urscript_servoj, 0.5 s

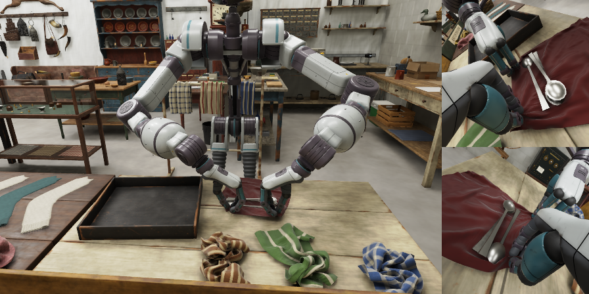R joints 63 28 -66 86 80 -59 -43, 663 30 820, -1 3 -100, 8 100 3, 1, tips 23 52 148, 30 72 152, 6 75 152. L joints 74 45 -77 81 105 -59 -68, 698 190 839, 1 0 -100, 0 100 0, 0, tips 21 -46 154, 29 -63 155, 6 -60 154. Torso joints 533. Base. Camera 1575 115 1402, -93 -11 -36, -11 99 -2
servoj([1.1038, 0.4973, -1.1446, 1.4961, 1.4010, -1.0251, -0.7544]) # right
rq_move(253) # right
set_thumb([0.023, 0.052, 0.148]) # right
set_index([0.030, 0.072, 0.152]) # right
set_middle([0.006, 0.075, 0.152]) # right
servoj([1.2923, 0.7864, -1.3450, 1.4067, 1.8327, -1.0300, -1.1911]) # left
rq_move(255) # left
set_thumb([0.021, -0.046, 0.154]) # left
set_index([0.029, -0.063, 0.155]) # left
set_middle([0.006, -0.060, 0.154]) # left
set_torso([0.533])
set_base([0.000, 0.000, 0.0000])

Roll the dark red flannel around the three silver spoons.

servoj([1.1062, 0.4864, -1.1464, 1.4904, 1.3955, -1.0253, -0.7484]) # right
rq_move(255) # right
set_thumb([0.024, 0.061, 0.146]) # right
set_index([0.029, 0.061, 0.149]) # right
set_middle([0.006, 0.069, 0.151]) # right
servoj([1.2918, 0.7859, -1.3452, 1.4058, 1.8328, -1.0299, -1.1915]) # left
rq_move(254) # left
set_thumb([0.023, -0.066, 0.146]) # left
set_index([0.029, -0.048, 0.149]) # left
set_middle([0.007, -0.055, 0.151]) # left
set_base([0.000, 0.000, 0.0001])
